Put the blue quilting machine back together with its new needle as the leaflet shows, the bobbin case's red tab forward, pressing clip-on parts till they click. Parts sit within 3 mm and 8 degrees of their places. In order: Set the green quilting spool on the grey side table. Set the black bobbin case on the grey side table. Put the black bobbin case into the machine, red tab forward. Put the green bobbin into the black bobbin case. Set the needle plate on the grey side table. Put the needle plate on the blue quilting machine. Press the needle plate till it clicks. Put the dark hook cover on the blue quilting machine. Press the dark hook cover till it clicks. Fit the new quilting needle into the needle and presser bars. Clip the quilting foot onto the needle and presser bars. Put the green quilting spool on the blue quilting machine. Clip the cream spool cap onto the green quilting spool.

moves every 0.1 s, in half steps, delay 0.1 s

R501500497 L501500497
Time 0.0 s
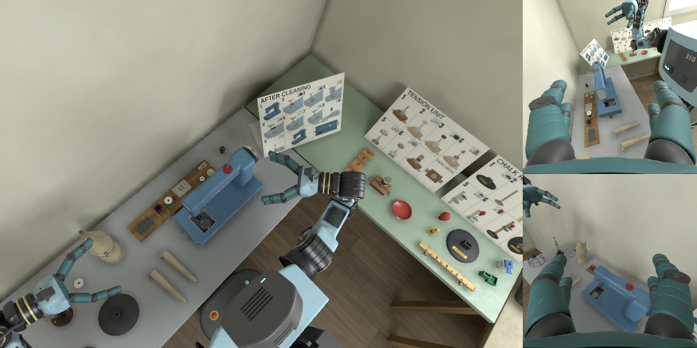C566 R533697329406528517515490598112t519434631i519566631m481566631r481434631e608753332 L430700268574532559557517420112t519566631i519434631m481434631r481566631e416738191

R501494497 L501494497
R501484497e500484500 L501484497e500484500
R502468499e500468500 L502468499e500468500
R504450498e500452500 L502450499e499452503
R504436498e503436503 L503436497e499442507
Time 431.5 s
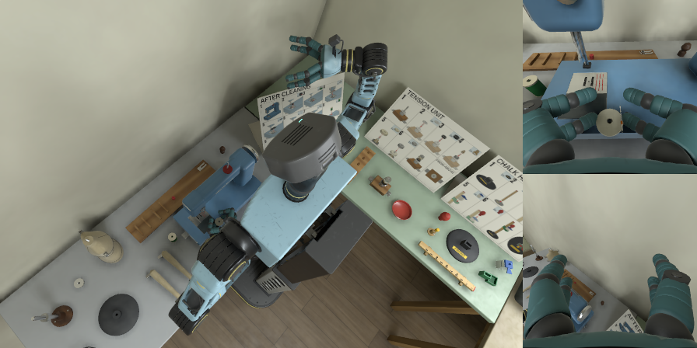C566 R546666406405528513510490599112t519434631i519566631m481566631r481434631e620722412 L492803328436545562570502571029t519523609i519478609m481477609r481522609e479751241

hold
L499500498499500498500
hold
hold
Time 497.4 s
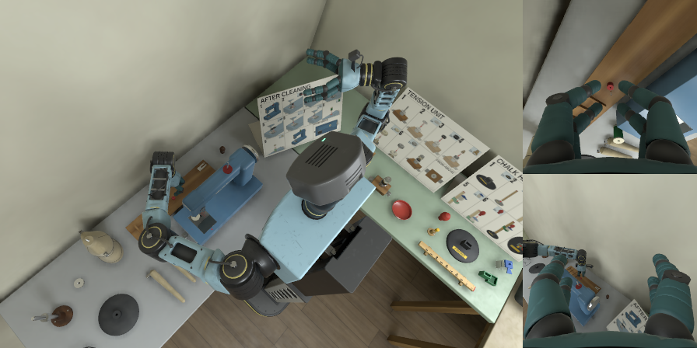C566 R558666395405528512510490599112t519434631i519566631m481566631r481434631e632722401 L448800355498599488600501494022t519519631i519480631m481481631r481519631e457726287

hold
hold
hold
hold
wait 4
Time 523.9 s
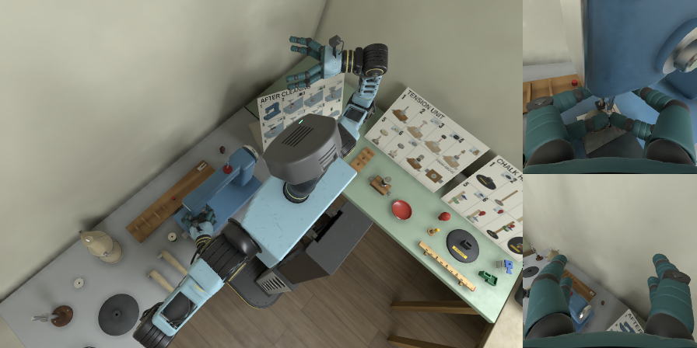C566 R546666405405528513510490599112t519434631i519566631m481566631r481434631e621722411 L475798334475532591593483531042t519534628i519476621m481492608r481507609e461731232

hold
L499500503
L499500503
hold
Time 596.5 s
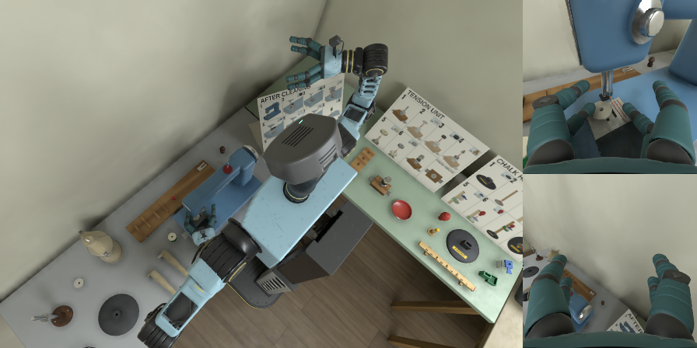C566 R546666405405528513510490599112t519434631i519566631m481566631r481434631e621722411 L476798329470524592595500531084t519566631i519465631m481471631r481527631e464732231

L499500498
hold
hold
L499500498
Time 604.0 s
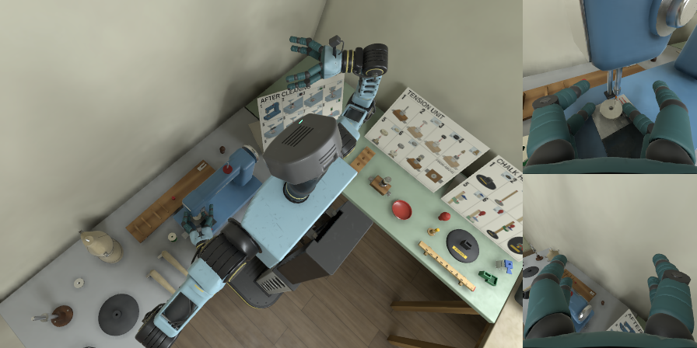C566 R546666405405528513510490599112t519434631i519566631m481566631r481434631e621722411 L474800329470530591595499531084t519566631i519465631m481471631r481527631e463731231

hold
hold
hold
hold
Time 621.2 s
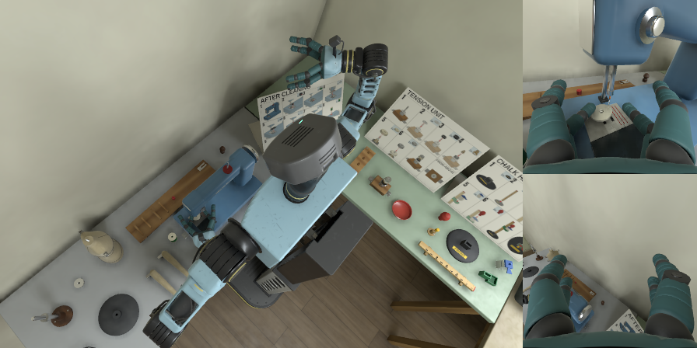C566 R546666405405528513510490599112t519434631i519566631m481566631r481434631e621722411 L476798329469507595594488531112t519566631i519433631m481472631r481527631e466737233

Lm500499500
Lm500497499
hold
L502500499498500505500
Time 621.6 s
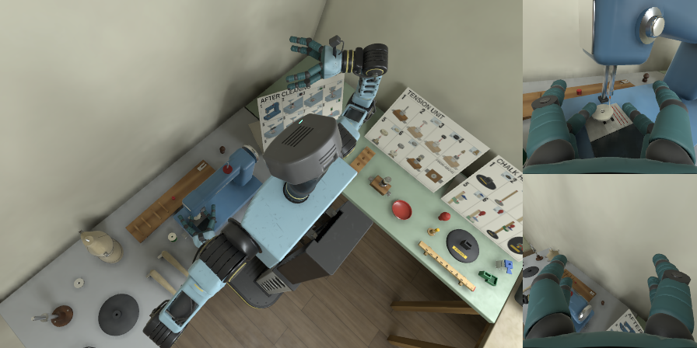C566 R546666405405528513510490599112t519434631i519566631m481566631r481434631e621722411 L476798329469507595594488531112t519566631i519433631m481472631r481527631e466737233

L504502498496500512500
L504504500494500517500
L504506500494500517500
L504504500494500517500
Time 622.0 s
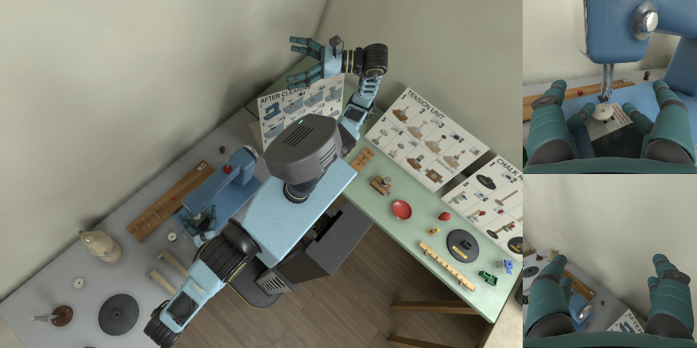C566 R546666405405528513510490599112t519434631i519566631m481566631r481434631e621722411 L477798329469507595595495531112t519566631i519433631m481470631r481527631e466738233

L502504499495500515500
L502502499
hold
hold
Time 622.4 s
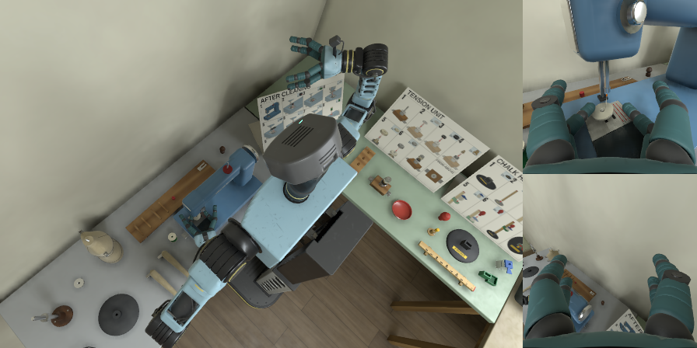C566 R546666405405528513510490599112t519434631i519566631m481566631r481434631e621722411 L477799329469507595595503531112t519566631i519433631m481470631r481527631e467738234

hold
Lr500489500
hold
hold
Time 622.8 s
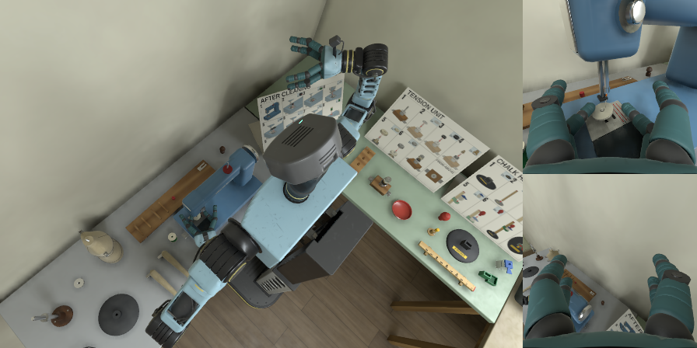C566 R546666405405528513510490599112t519434631i519566631m481566631r481434631e621722411 L477799329469507595595503531112t519566631i519433631m481470631r481523632e467738234

hold
hold
Lr500499500
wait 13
Lr500494500
hold
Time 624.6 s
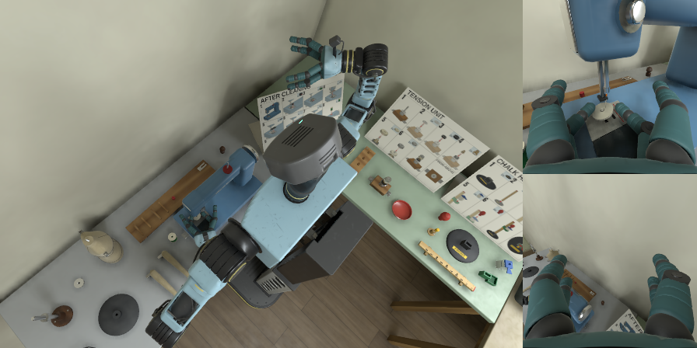C566 R546666405405528513510490599112t519434631i519566631m481566631r481434631e621722411 L477799329469507595595503531112t519566631i519433631m481470631r481516631e467738234

hold
hold
hold
hold
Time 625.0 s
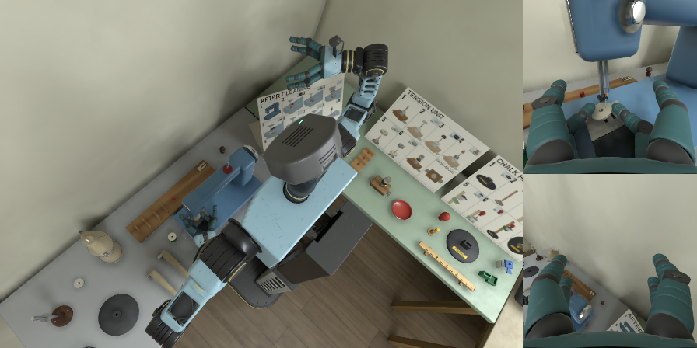C566 R546666405405528513510490599112t519434631i519566631m481566631r481434631e621722411 L477799329469507595595503531112t519566631i519433631m481470631r481510632e467738234

Lr500498499
Lr500497499
hold
hold
Lr500498499
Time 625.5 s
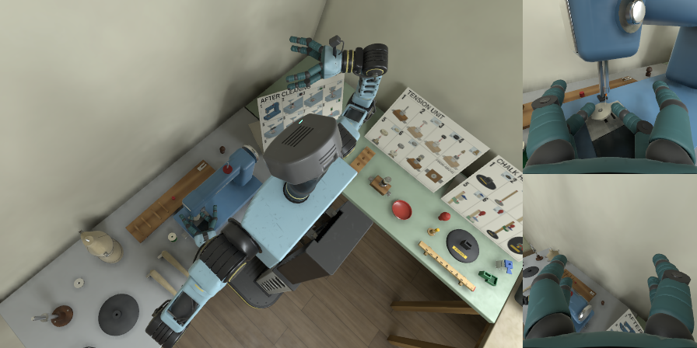C566 R546666405405528513510490599112t519434631i519566631m481566631r481434631e621722411 L477799329469507595595503531112t519566631i519433631m481470631r481509631e467738234

hold
Lr500499499
hold
Lr500501500
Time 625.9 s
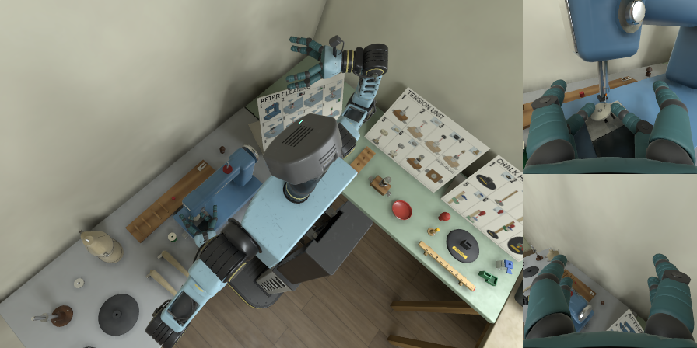C566 R546666405405528513510490599112t519434631i519566631m481566631r481434631e621722411 L477799329469507595595503531112t519566631i519433631m481470631r481509631e467738234

hold
Lr500502501
Lr500501501
hold
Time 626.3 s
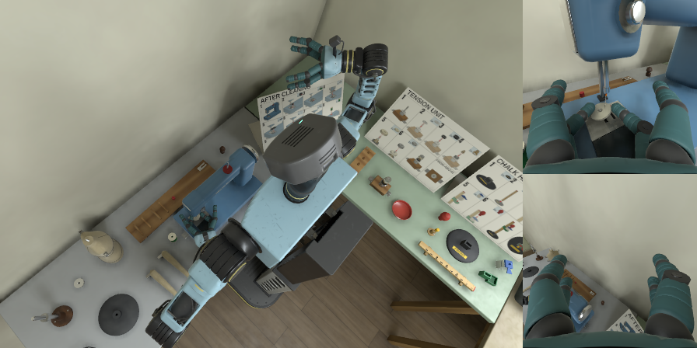C566 R546666405405528513510490599112t519434631i519566631m481566631r481434631e621722411 L477799329469507595595503531112t519566631i519433631m481470631r481510631e467738234

Lr500499500
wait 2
L499500498
L497500497
hold
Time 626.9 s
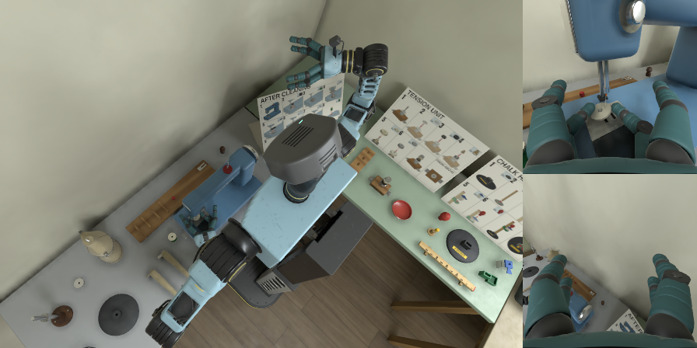C566 R546666405405528513510490599112t519434631i519566631m481566631r481434631e621722411 L477799329469507595595503531112t519566631i519433631m481470631r481510631e467738234

L497498497
L497498497
Lr500499499
L497500497
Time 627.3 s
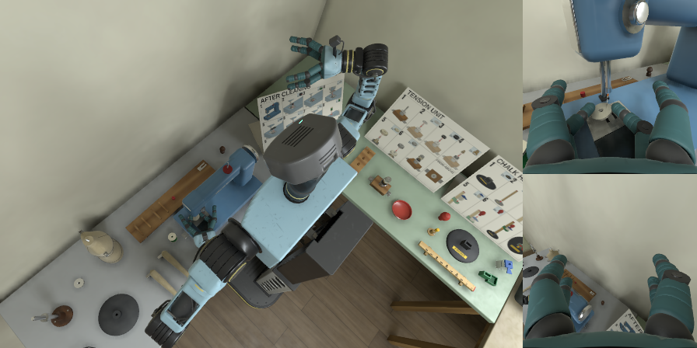C566 R546666405405528513510490599112t519434631i519566631m481566631r481434631e621722411 L476799328469507595595503531112t519566631i519433631m481470631r481510631e467738233

L497500499
hold
Lr500499500
Lr500498500
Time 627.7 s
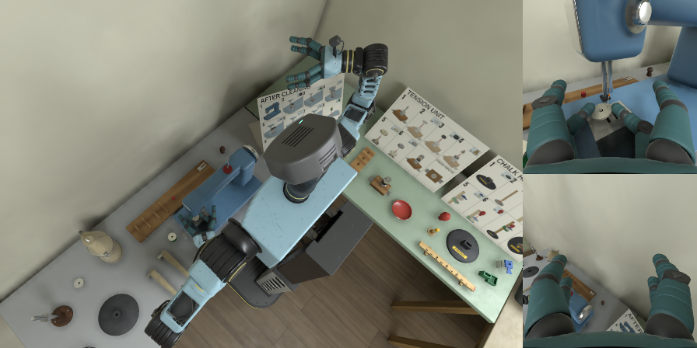C566 R546666405405528513510490599112t519434631i519566631m481566631r481434631e621722411 L476799328469507595595503531112t519566631i519433631m481470631r481510631e466738233

hold
hold
Lr500498500
Lr500498500
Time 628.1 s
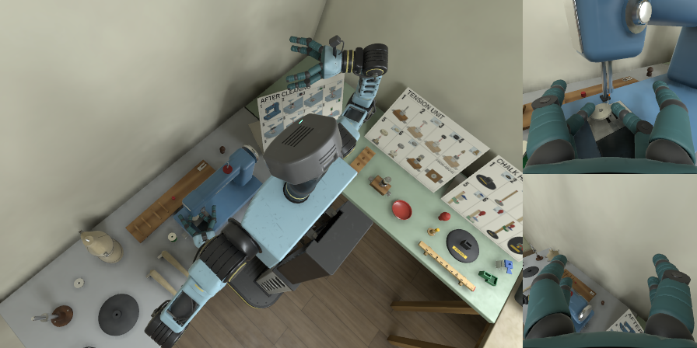C566 R546666405405528513510490599112t519434631i519566631m481566631r481434631e621722411 L476799328469507595595503531112t519566631i519433631m481470631r481509631e466738233

hold
hold
Lr500499499
Lr500499498
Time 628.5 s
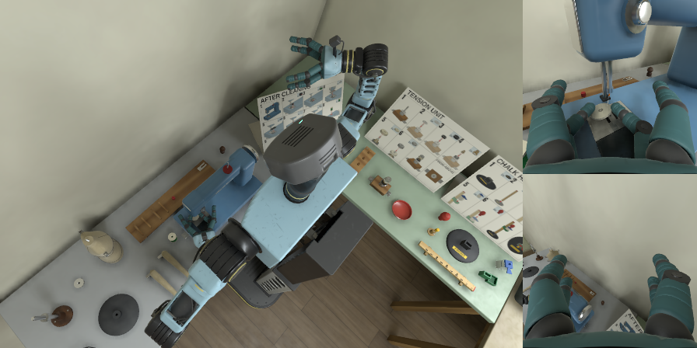C566 R546666405405528513510490599112t519434631i519566631m481566631r481434631e621722411 L476799328469507595595503531112t519566631i519433631m481470631r481509632e467738233

hold
L499500498501500497500r500500498
L499502498501500493500
L499502498504500490500
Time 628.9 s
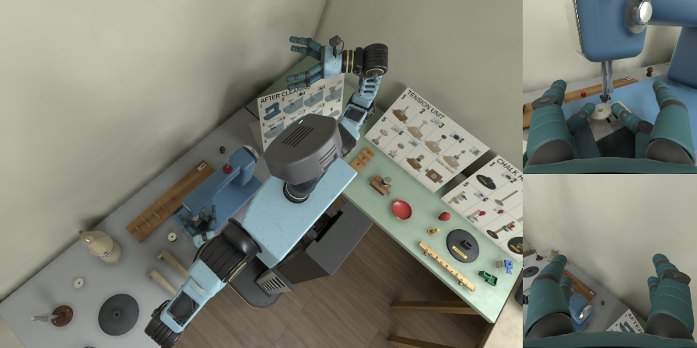C566 R546666405405528513510490599112t519434631i519566631m481566631r481434631e621722411 L476799328469507595595502531112t519566631i519433631m481470631r481510630e466738233

L499502498504500488500r500499501
L499502498504500488500r500499502
L499502498503500490500
Lm500501500r500500501
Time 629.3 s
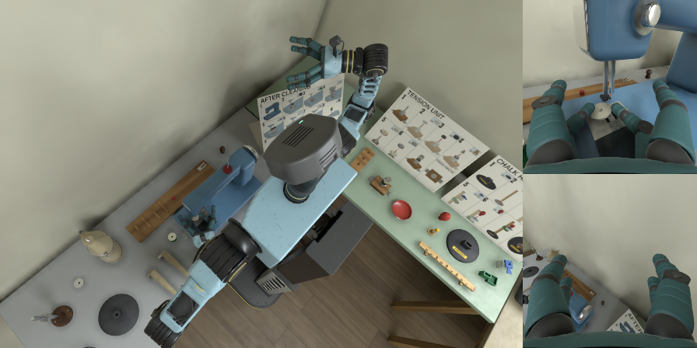C566 R546666405405528513510490599112t519434631i519566631m481566631r481434631e621722411 L476799328469507595595495531112t519566631i519433631m481469631r481509631e466738233

Lm500502500
Lm500503500
L501504497500500500500
L502502499497500503500m500504500
L502500499497500508500
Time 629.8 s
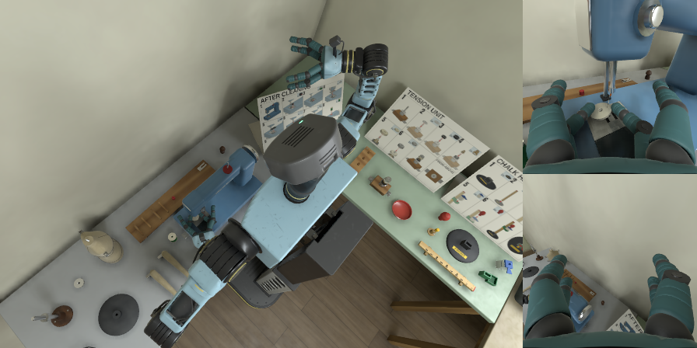C566 R546666405405528513510490599112t519434631i519566631m481566631r481434631e621722411 L476799328469506595595495531112t519566631i519433631m481470631r481510632e466738233

L503500501496500510500r500500499
L504498498497500510500
Lm500503499r500499498
L502498499m500502499
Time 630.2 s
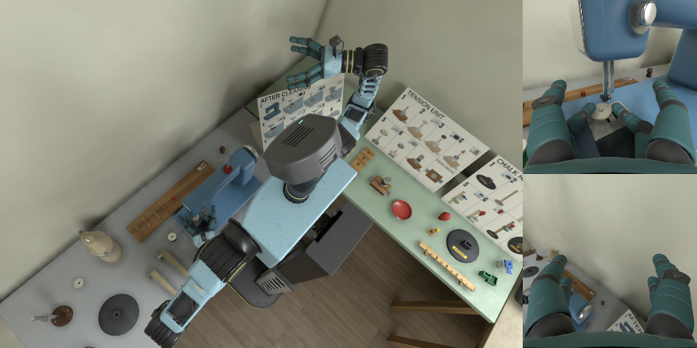C566 R546666405405528513510490599112t519434631i519566631m481566631r481434631e621722411 L476799328469507595595501531112t519566631i519433631m481471631r481510631e466738233

Lm500500499r500498499
Lm500497499r500497500
Lm500495500
Lm500497500r500498501
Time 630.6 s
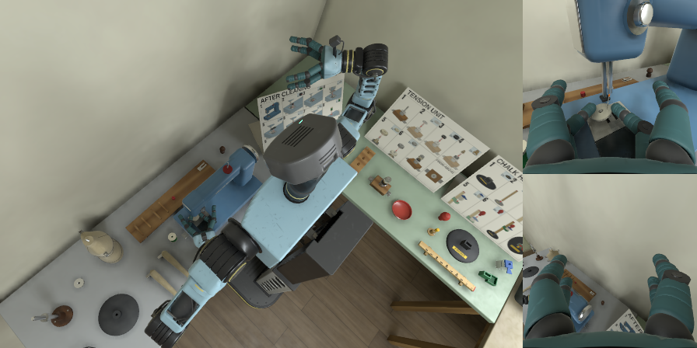C566 R546666405405528513510490599112t519434631i519566631m481566631r481434631e621722411 L476799328469507595595501531112t519566631i519433631m481471630r481509630e467738233

Lm500499501
Lm500501501r500500502
Lr500501501
Lr500501500
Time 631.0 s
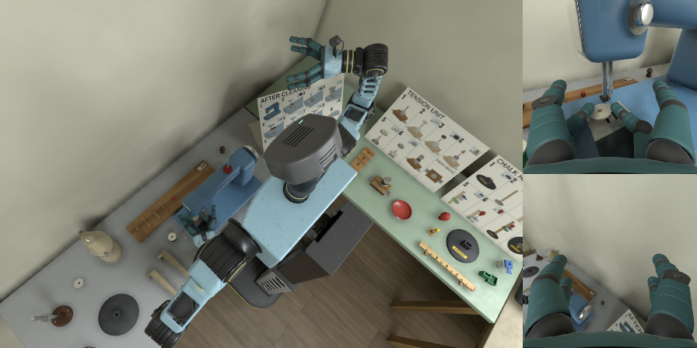C566 R546666405405528513510490599112t519434631i519566631m481566631r481434631e621722411 L476799328469507595595501531112t519566631i519433631m481470631r481509632e467738233

hold
Lr500500499
hold
hold
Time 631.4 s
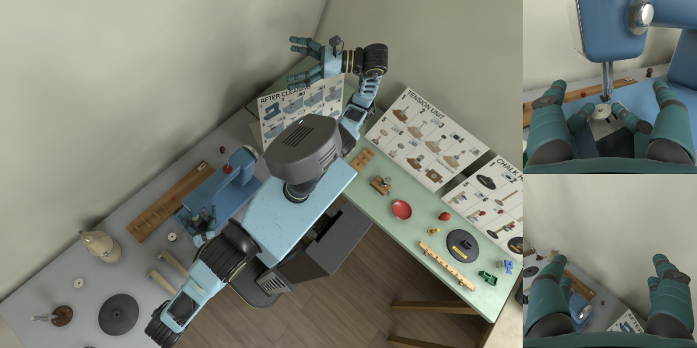C566 R546666405405528513510490599112t519434631i519566631m481566631r481434631e621722411 L476799328469507595595501531112t519566631i519433631m481470631r481510632e467738233

hold
L499502498501500497500
L499502498502500495500
L499502498501500493500
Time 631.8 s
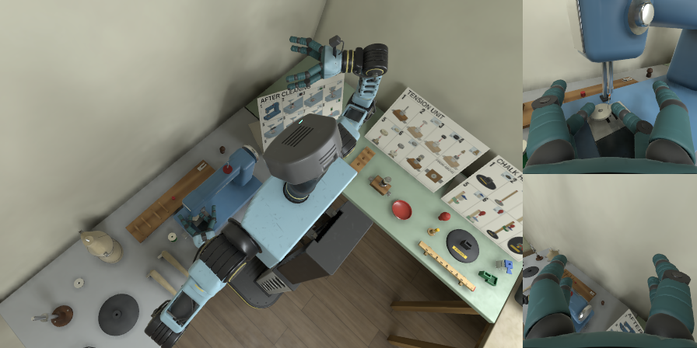C566 R546666405405528513510490599112t519434631i519566631m481566631r481434631e621722411 L476799328469507595595500531112t519566631i519433631m481470631r481510631e467738233

L499502498501500493500
L499502498501500493500m500501500
L499502498501500493500m500502499
hold
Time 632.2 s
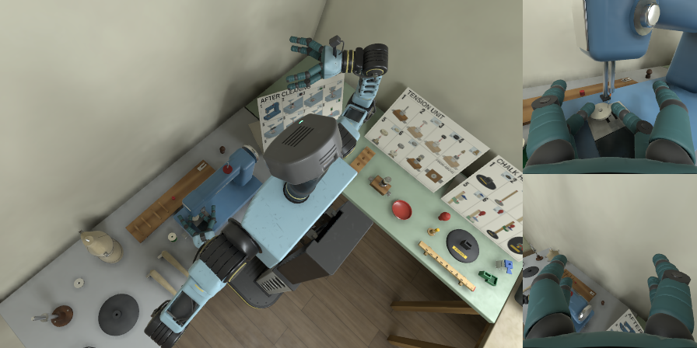C566 R546666405405528513510490599112t519434631i519566631m481566631r481434631e621722411 L476799328469507595595496531112t519566631i519433631m481470631r481510631e466738233

hold
Lm500503499
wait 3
Lm500502501r500500499
hold
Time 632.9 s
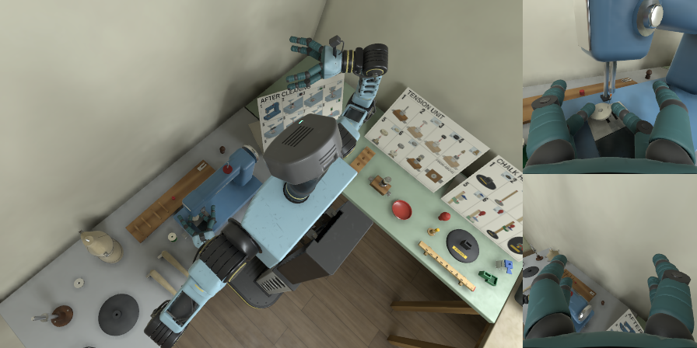C566 R546666405405528513510490599112t519434631i519566631m481566631r481434631e621722411 L476799328469507595595495531112t519566631i519433631m481470631r481510631e466738233

Lm500502502r500499499
hold
L502502499500500500500
L502502499500500504500m500503499
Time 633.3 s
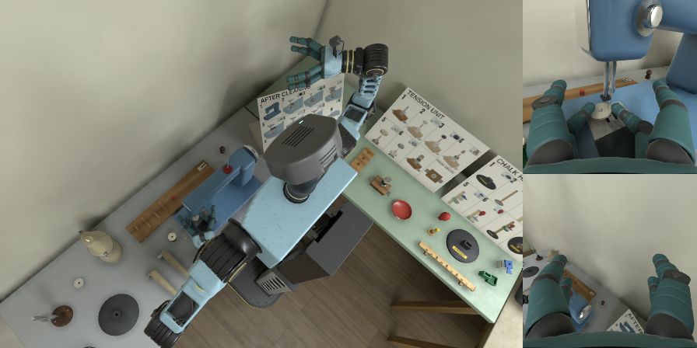C566 R546666405405528513510490599112t519434631i519566631m481566631r481434631e621722411 L476799328469507595595496532112t519566631i519433631m481470632r481510631e466738233

L503500501497500508500m500503498
L503500501496500510500m500501497
L504500500496502510500m500499497r500500501
L504500500496502512500m500499497
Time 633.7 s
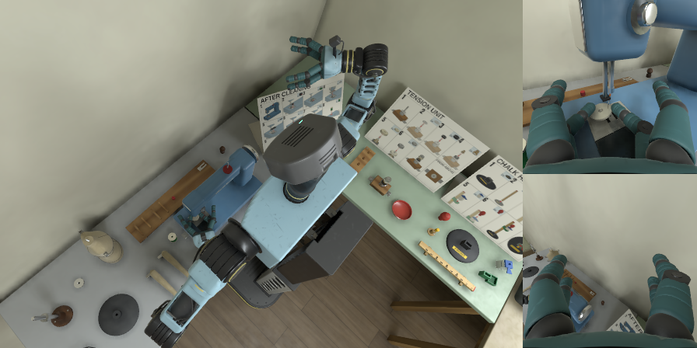C566 R546666405405528513510490599112t519434631i519566631m481566631r481434631e621722411 L476799328468507595595500532112t519566631i519433631m481470631r481510631e467738233

L506500500498500512500
L504500500497500510500m500500501
L504500500497500510500m500501503
L504498500497500508500
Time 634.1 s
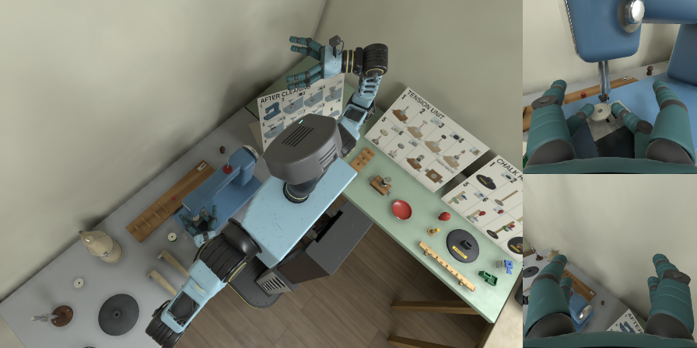C566 R546666405405528513510490599112t519434631i519566631m481566631r481434631e621722411 L477799329468507595595507531112t519566631i519433631m481469630r481510632e467738233

L504498500
L504498500
L504498498501500502500
L504498498
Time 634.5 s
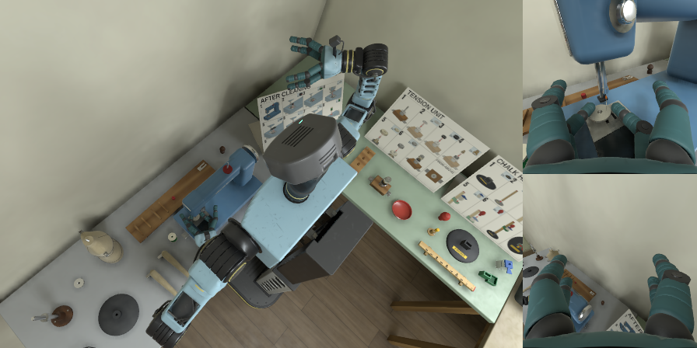C566 R546666405405528513510490599112t519434631i519566631m481566631r481434631e621722411 L477799329468507595595509531112t519566631i519433631m481470632r481510632e467739233

hold
hold
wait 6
L504496498494500491500
L506492500489498483500
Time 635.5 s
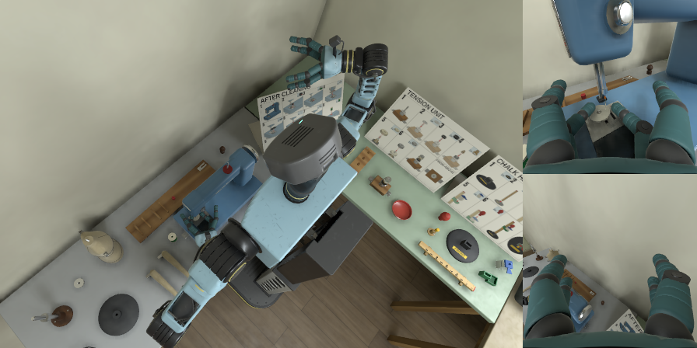C566 R546666405405528513510490599112t519434631i519566631m481566631r481434631e621722411 L478799329468507595595509531112t519566631i519433631m481470632r481510632e467738233

L510490503485498478500
L512492504482500477500
L510494504484500483500
L510498504487500488500
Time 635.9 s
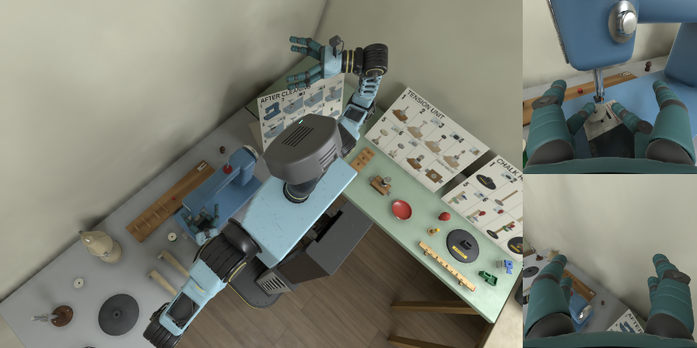C566 R546666405405528513510490599112t519434631i519566631m481566631r481434631e621722411 L479798329469519593595501531112t519566631i519433631m481470632r481510632e466735231

L508500503491500493500
L508500503
L505500502
L505500502
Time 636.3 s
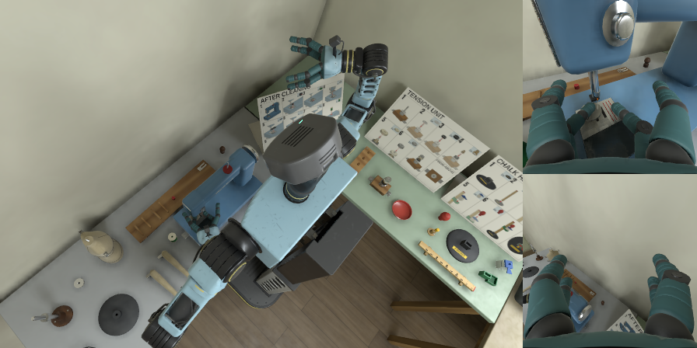C566 R546666405405528513510490599112t519434631i519566631m481566631r481434631e621722411 L480798330470524592595499531112t519566631i519433631m481470632r481510632e466735231

L505500502
hold
L504500500m500500499
hold
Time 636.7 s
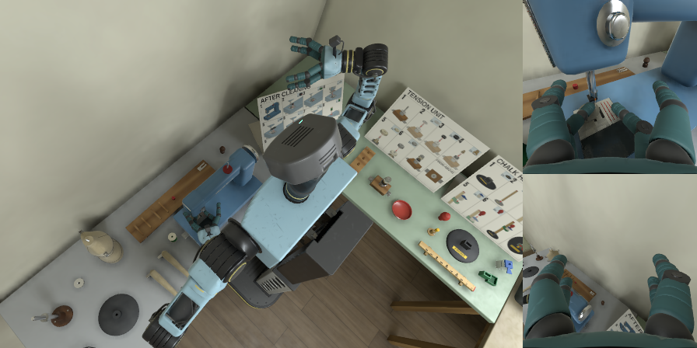C566 R546666405405528513510490599112t519434631i519566631m481566631r481434631e621722411 L481798330470524592595499531112t519566631i519433631m481469632r481510632e466735231

L503500501m500502498
Lm500504498
Lm500505498
Lm500507499
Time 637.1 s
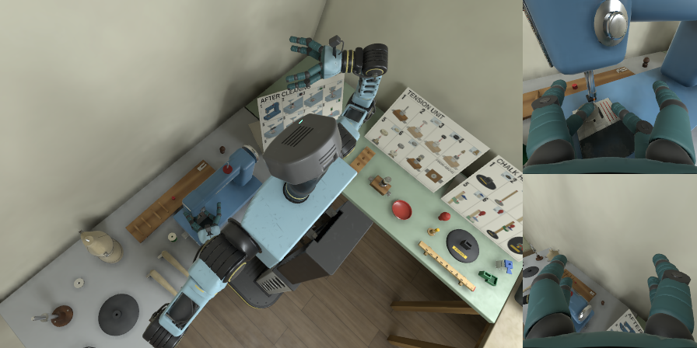C566 R546666405405528513510490599112t519434631i519566631m481566631r481434631e621722411 L481798331470524592595499531112t519566631i519433631m481469630r481510632e466735231

Lm500508500
Lm500509501
Lm500510501
Lm500511501
Lm500511500
Lm500511499
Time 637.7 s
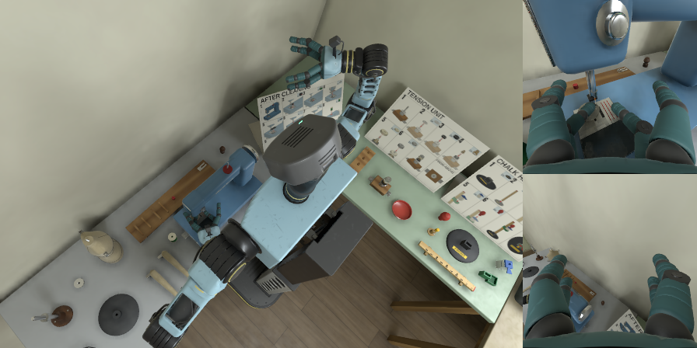C566 R546666405405528513510490599112t519434631i519566631m481566631r481434631e621722411 L481798330469524592595500532112t519566631i519433631m481470633r481510632e466735231

Lm500509497
Lm500505498
Lm500502498
Lm500501497r500500499
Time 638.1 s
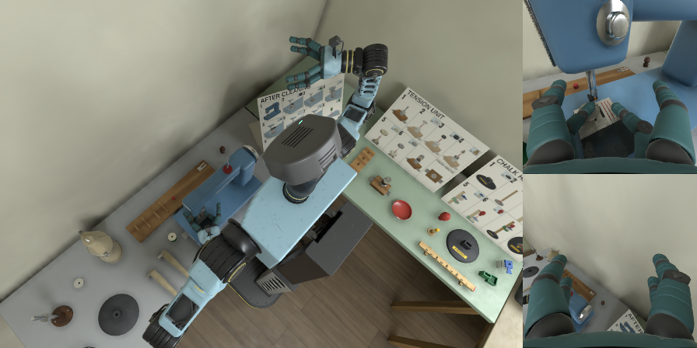C566 R546666405405528513510490599112t519434631i519566631m481566631r481434631e621722411 L481798330469524592595500532112t519566631i519433631m481470632r481510632e466735231

L503498501m500501497
L501498497m500503497
L500498494m500504499
L499500492m500506501
